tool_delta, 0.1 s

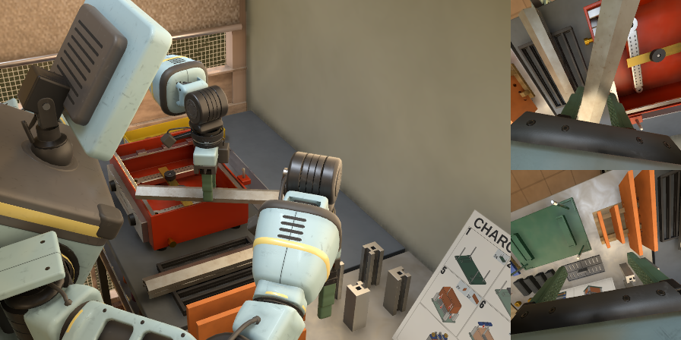R 88 701 777, 0 100 0, -37 0 93, 110. L -99 782 1183, 0 100 0, 7 0 100, 44. Base. Camera 943, 0 53 85, 100 0 0

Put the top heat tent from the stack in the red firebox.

R500500500 L513549497499500530490 B500500500
